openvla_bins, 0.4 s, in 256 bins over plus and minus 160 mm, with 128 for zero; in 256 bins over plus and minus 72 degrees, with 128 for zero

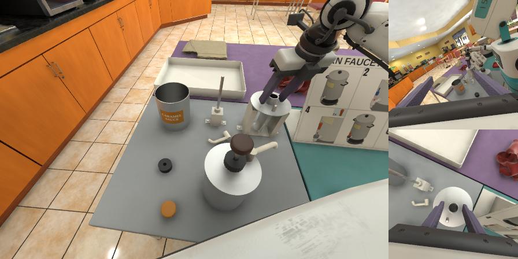R 257 -103 498, -4 45 89, 99 -13 10, 58. L -418 -34 41, 77 -42 48, 58 78 -25, 128. Base. Head -17 50. Camera 477, 0 -64 -77

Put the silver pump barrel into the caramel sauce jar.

128 128 128 128 128 128 35 128 128 128 128 128 128 255 128 128 128 128 128
